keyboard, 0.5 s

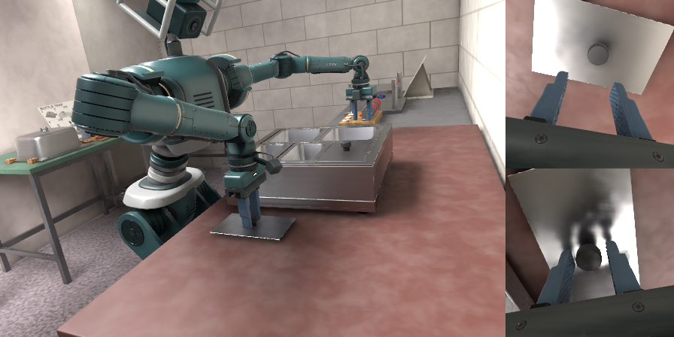R -52 356 792, -1 100 0, -44 0 -90, 36. L 399 306 1510, -1 100 1, 76 1 -65, 48. Base. Camera 383, -4 29 96, 99 14 0

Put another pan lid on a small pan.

R> x36
